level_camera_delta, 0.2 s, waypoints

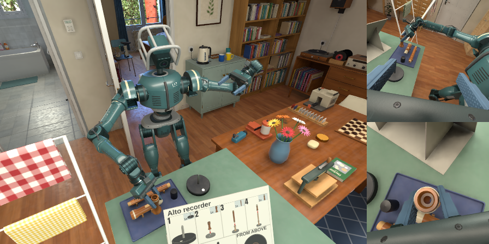R -131 768 499, 51 82 -27, -47 1 -88, 35. L 230 437 953, -80 37 -48, -55 -10 83, 110. Base. Camera 908, -1 57 82, 100 2 0

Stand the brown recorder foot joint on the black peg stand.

R529475526501515502465 L500500501 B500500500
